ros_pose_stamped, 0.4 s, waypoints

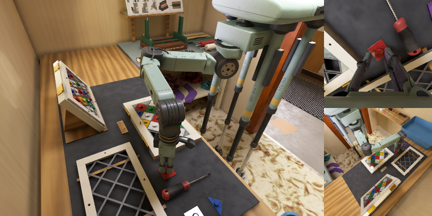R 673 254 56, -1 0 -100, 60 80 -1, 34. Base. Camera 887 592 622, -38 -69 -61, -89 46 3
pose: {position: {x: 0.6729, y: 0.2538, z: 0.0557}, orientation: {x: -0.314, y: -0.949, z: 0.004, w: 0.004}}
gripper: {position: 0.0339}
base: {forward: 0.0000, left: 0.0000, turn_left: 0.000}

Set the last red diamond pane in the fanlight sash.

pose: {position: {x: 0.6725, y: 0.2580, z: 0.0319}, orientation: {x: -0.314, y: -0.950, z: 0.001, w: 0.003}}
base: {forward: -0.0001, left: -0.0001, turn_left: 0.000}
